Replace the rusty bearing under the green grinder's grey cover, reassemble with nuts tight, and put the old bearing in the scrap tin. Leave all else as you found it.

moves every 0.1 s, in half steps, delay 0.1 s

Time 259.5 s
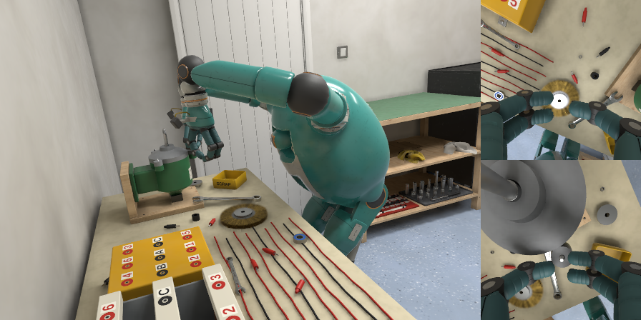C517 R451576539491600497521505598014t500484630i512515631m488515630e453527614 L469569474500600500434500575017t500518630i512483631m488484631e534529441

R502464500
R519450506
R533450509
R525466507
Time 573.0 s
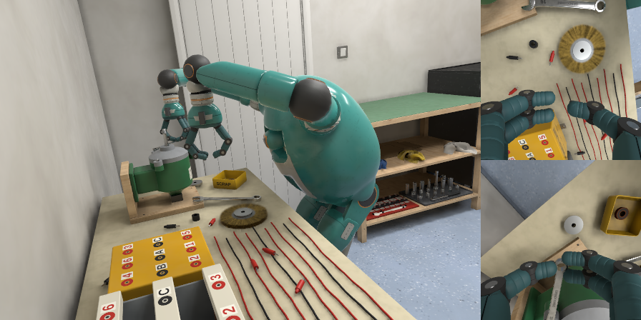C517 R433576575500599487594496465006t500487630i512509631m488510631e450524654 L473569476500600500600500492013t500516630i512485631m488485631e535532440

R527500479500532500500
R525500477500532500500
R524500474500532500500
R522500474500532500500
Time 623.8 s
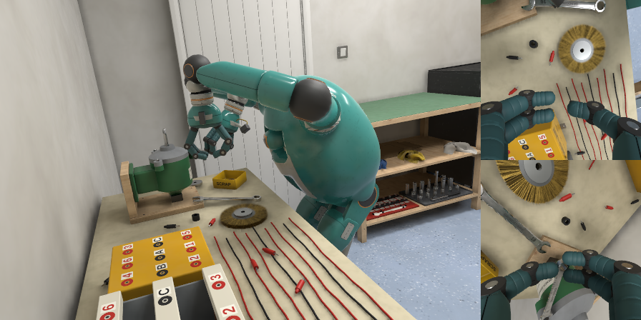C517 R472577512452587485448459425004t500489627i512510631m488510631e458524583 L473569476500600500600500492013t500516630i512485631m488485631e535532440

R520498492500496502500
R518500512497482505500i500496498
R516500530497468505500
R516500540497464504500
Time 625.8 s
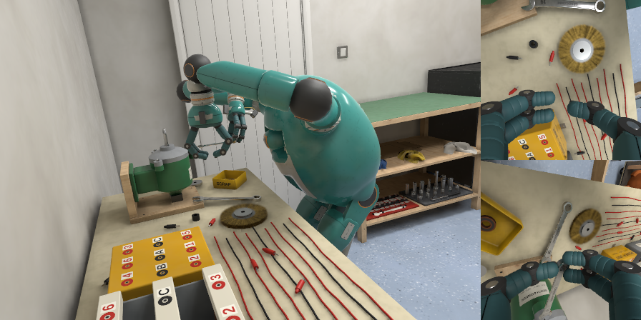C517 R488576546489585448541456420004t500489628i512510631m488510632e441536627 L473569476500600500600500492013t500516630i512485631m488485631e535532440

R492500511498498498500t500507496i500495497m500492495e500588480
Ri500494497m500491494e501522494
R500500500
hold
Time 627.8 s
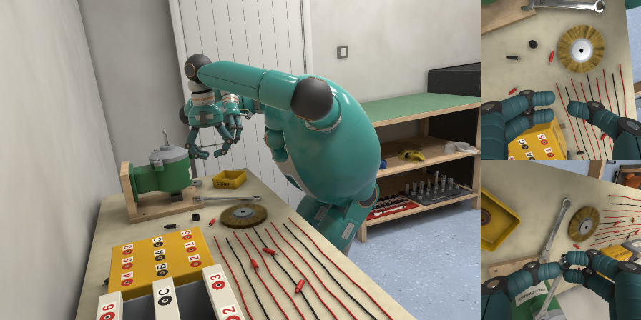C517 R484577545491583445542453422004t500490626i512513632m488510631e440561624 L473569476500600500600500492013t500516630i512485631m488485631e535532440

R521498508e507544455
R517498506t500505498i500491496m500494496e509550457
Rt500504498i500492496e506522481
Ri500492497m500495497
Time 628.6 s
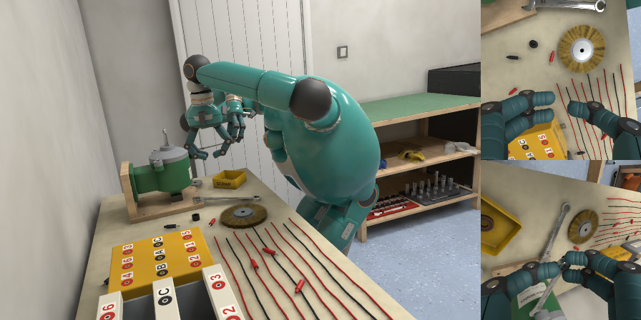C517 R487577546491583445541453422004t500490627i512513632m488509631e441567617 L473569476500600500600500492013t500516630i512485631m488485631e535532440

R488502498506492509500e496466511
R483500494509490516500e491450514
R481500494511488517500e493444513
R482500496510490512500e495460513
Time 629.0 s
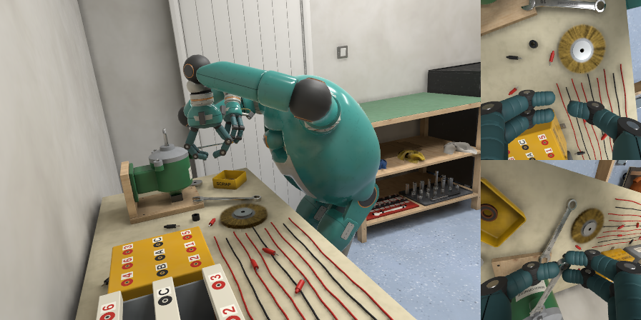C517 R483577545486585450550462422004t500490627i512513632m488508631e440558619 L473569476500600500600500492013t500516630i512485631m488485631e535532440

R484502497m500495496e500482508
R487502495t500506497m500494496
R489502496t500505497i500493496m500495496
R491500496
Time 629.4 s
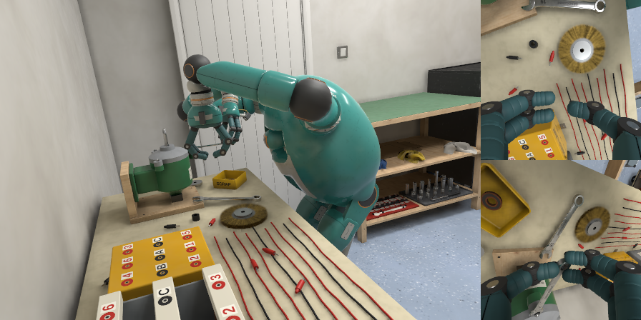C517 R481577544485586451553465423004t500490627i512512632m488509631e440556621 L473569476500600500600500492013t500516630i512485631m488485631e535532440

hold
Ri500493497
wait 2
R498502500
R495502497500502500500
R496502489500510502500
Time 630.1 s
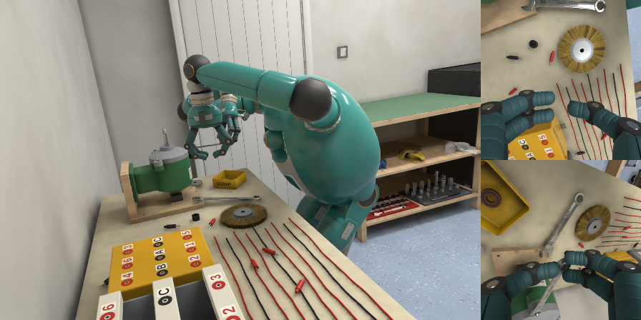C517 R480577544485586451553465423004t500490627i512512632m488509631e440556621 L473569476500600500600500492013t500516630i512485631m488485631e535532440

R500502482500516502500
R503500478500520500500
R500500480500520500500e504476470
R499500484500512500500t500507497e501480484
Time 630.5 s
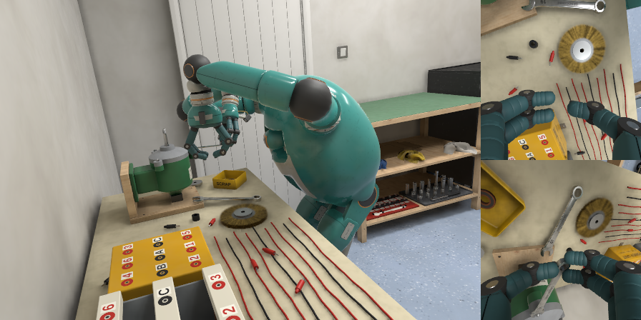C517 R480578541479586453543465417004t500489627i512511632m488508631e440553615 L473569476500600500600500492013t500516630i512485631m488485631e535532440

Rt500508496m500495497e502488492
Ri500493497
R500500492498500500500
Rm500495497
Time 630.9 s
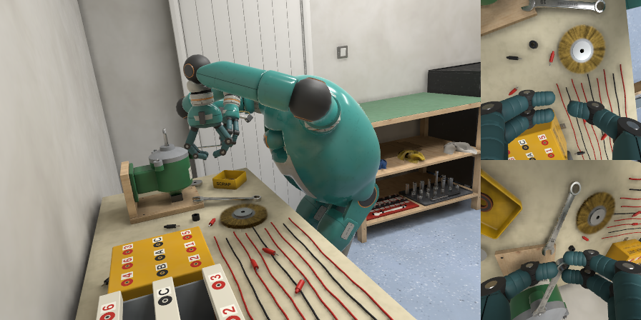C517 R480578540478586454540465415004t500488627i512511631m488508630e440552614 L473569476500600500600500492013t500516630i512485631m488485631e535532440

Ri500494498
R500500488500504500500
R499500484500508500500
R499500485500506500500
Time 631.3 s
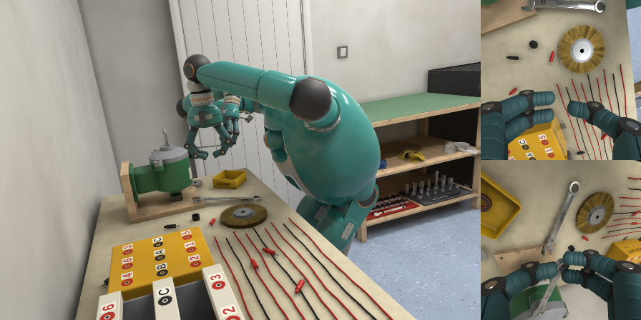C517 R480578540477586454539465415004t500488627i512511632m488508631e441551613 L473569476500600500600500492013t500516630i512485631m488485631e535532440

R500500490
hold
Rt500509495
R500500492500502500500
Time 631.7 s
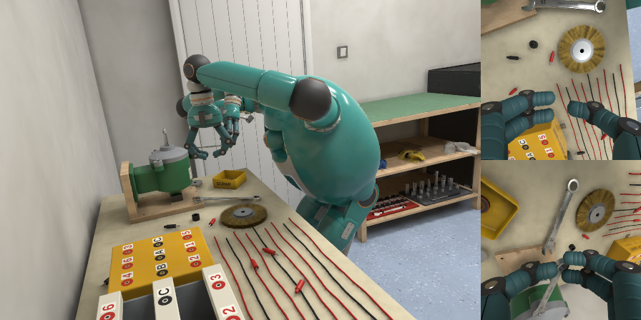C517 R480578539476586455537465414004t500488627i512511632m488508631e441551612 L473569476500600500600500492013t500516630i512485631m488485631e535532440

R500500488500506500500e502488490
R499500484500508500500e502482488
Re502488492
hold
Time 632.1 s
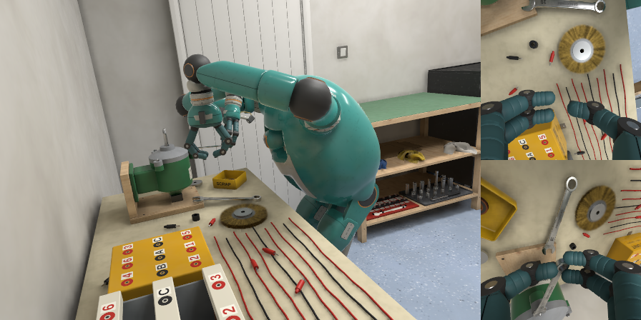C517 R480578538474586456534465413004t500488627i512511632m488508631e441549611 L473569476500600500600500492013t500516630i512485631m488485631e535532440

R500500492
hold
R500500490
R499500485500506500500e499488494
R499500484500508500500e505478487
R499500485500506500500e502486492
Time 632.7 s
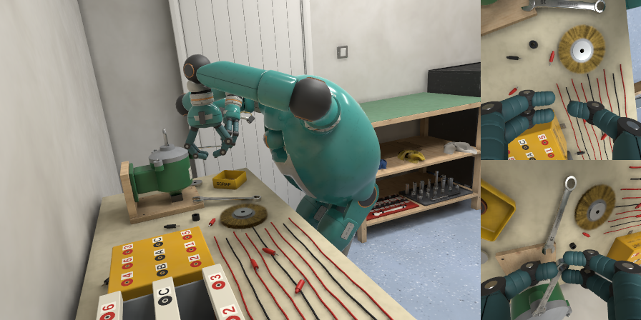C517 R480578537473586456531465412004t500488627i512511632m488508630e442546610 L473569476500600500600500492013t500516630i512485631m488485631e535532440

hold
R500500492
hold
hold
R499500487500504500500
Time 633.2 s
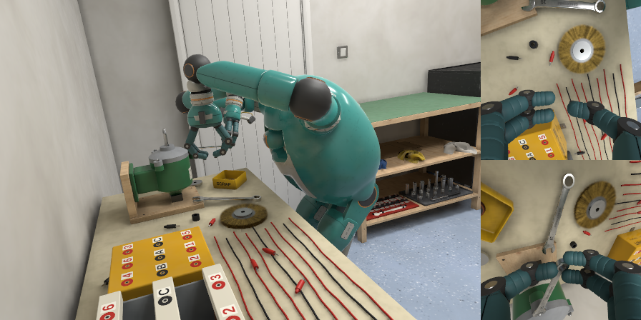C517 R480578537472586457530465411004t500488627i512511632m488508630e442546609 L473569476500600500600500492013t500516630i512485631m488485631e535532440

R499500484500508500500
hold
hold
R500500492
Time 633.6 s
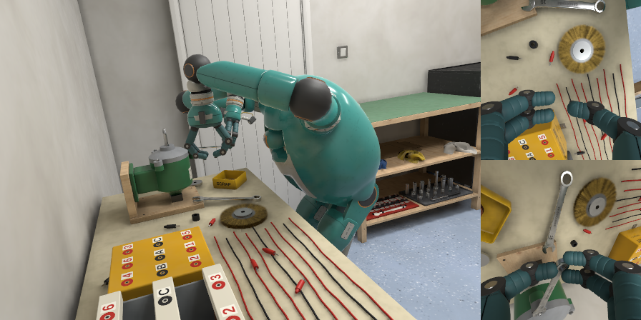C517 R479578536470586458527465410004t500488627i512511632m488508630e442545608 L473569476500600500600500492013t500516630i512485631m488485631e535532440

Rt500510494i500495499
R500500490498502500500
R499500487498506500500e504488493
R499500484500508500500e504480489
R499500485
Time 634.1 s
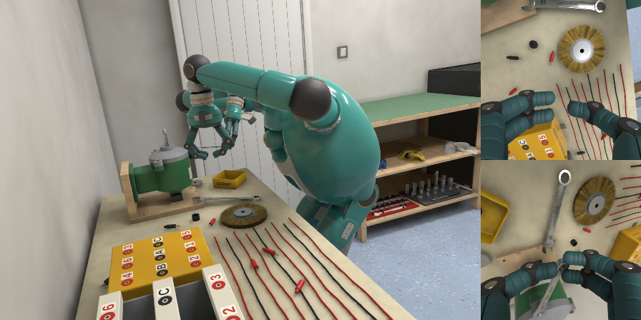C517 R479578535469586458524465409004t500488627i512511632m488508631e443543607 L473569476500600500600500492013t500516630i512485631m488485631e535532440

hold
hold
hold
R499500487500504500500
R497500483500508500500
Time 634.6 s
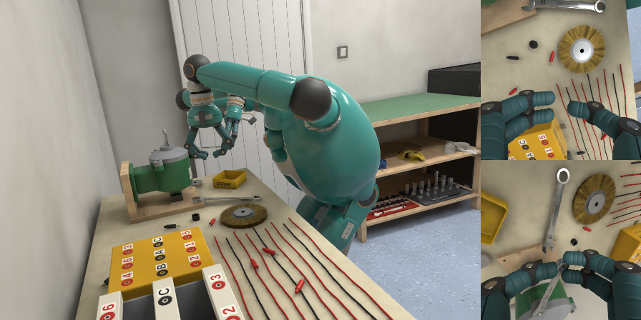C517 R479578534469586459523465409004t500488627i512511632m488508631e443543606 L473569476500600500600500492013t500516630i512485631m488485631e535532440

hold
R498500489500504500500
Ri500495498m500496498
hold
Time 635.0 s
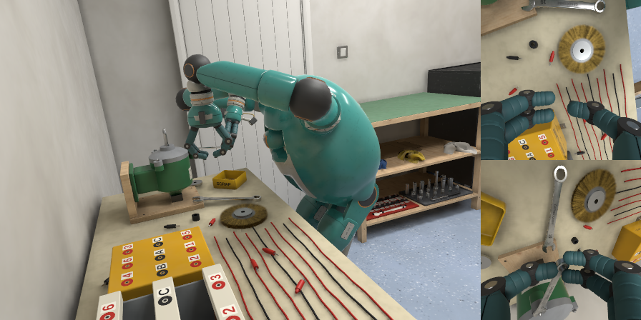C517 R479578533467586460519465408004t500488627i512511632m488508631e443542604 L473569476500600500600500492013t500516630i512485631m488485631e535532440

R498500489
R497500485500504498500e503488495
R497500483500508498500e506482489
Re504488493
R498500489
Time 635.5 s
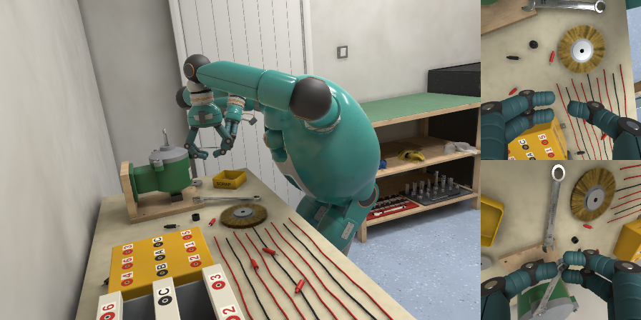C517 R479578532466586462516465408004t500488627i512511632m488508631e444540603 L473569476500600500600500492013t500516630i512485631m488485631e535532440

hold
hold
R497500487500506500500
R495500483500508500500
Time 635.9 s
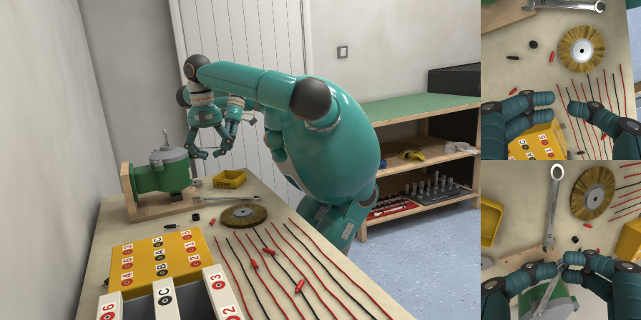C517 R479578532466586462516465408004t500488627i512511632m488508631e444540603 L473569476500600500600500492013t500516630i512485631m488485631e535532440

R497500485500506500500
hold
hold
R497500487500504500500e503490495
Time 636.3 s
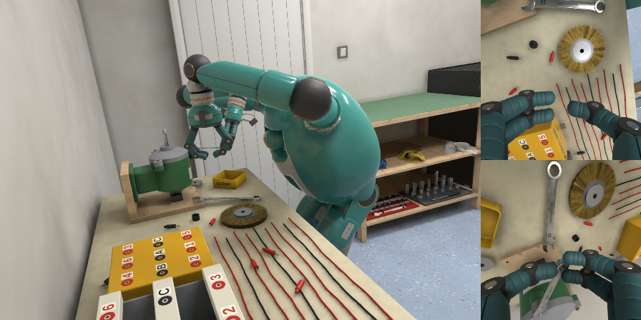C517 R479578531465586463512465407004t500488627i512511632m488508631e445539602 L473569476500600500600500492013t500516630i512485631m488485631e535532440

R495500483500506500500e506484491
Re506486493
R496500489498502500500
R498500491
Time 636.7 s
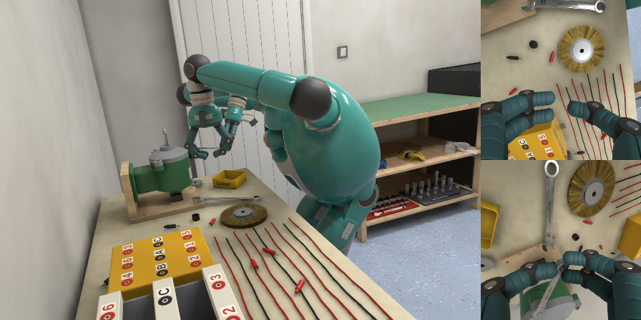C517 R478578530463586464510465407004t500488627i512511632m488507631e445537601 L473569476500600500600500492013t500516630i512485631m488485631e535532440

hold
hold
R496500489500504500500
R495500485500506500500
R495500487500506500500
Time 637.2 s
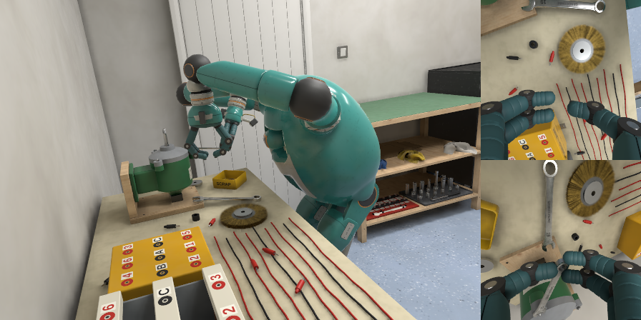C517 R478578530463586464509464407004t500488627i512511632m488507631e445537601 L473569476500600500600500492013t500516630i512485631m488485631e535532440

hold
R498500491
hold
hold
R497500487500504500500t500510493i500496499m500497499
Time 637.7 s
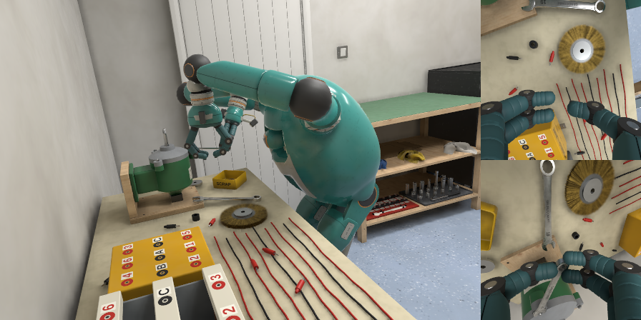C517 R478578529462585465506464407004t500488627i512511632m488507631e446536600 L473569476500600500600500492013t500516630i512485631m488485631e535532440

R495500485500506500500
hold
hold
hold
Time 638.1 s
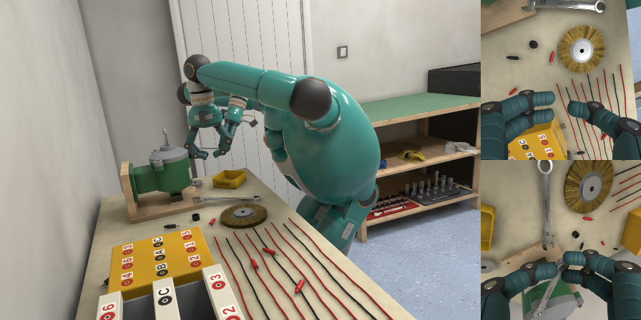C517 R478578529461585466504465407004t500488627i512511632m488507631e446536599 L473569476500600500600500492013t500516630i512485631m488485631e535532440

R495500487500504498500e505488495
R495500485500508498500e506484493
R495500487e506490493
hold
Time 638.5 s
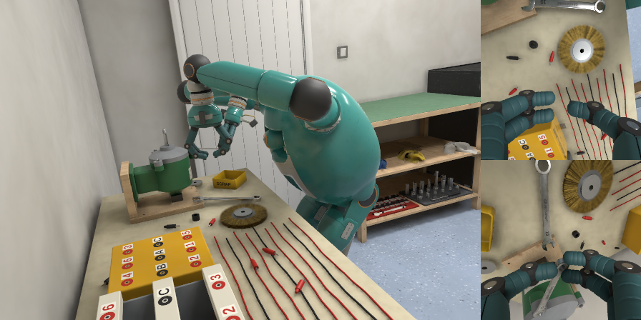C517 R477578528460586467501465406004t500488627i512510632m488507631e447534598 L473569476500600500600500492013t500516630i512485631m488485631e535532440

hold
hold
R495500487500504500500
R495500485500506500500
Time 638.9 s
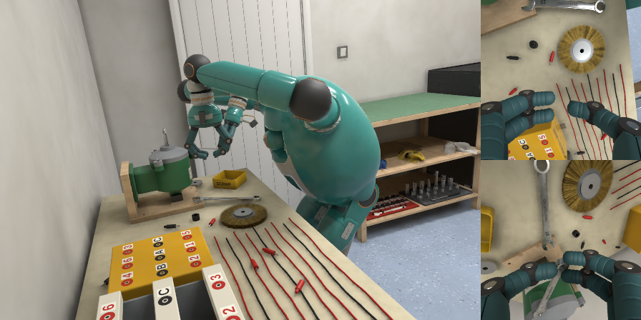C517 R477578528460586467501465406004t500488627i512511632m488507631e447534598 L473569476500600500600500492013t500516630i512485631m488485631e535532440

R495500487
R496500489500502500500
hold
hold
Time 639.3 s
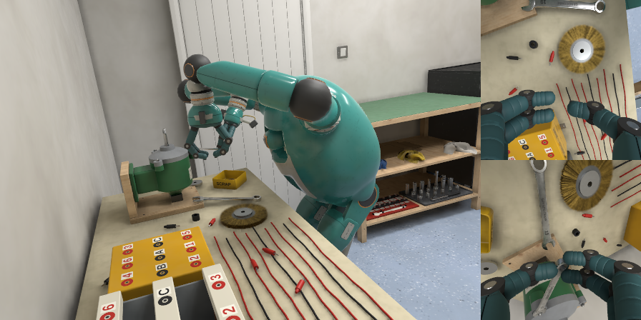C517 R477578527459586469498465406004t500488627i512511632m488507631e448534597 L473569476500600500600500492013t500516630i512485631m488485631e535532440

R494502489500504500500
R493500484500506500500
hold
hold
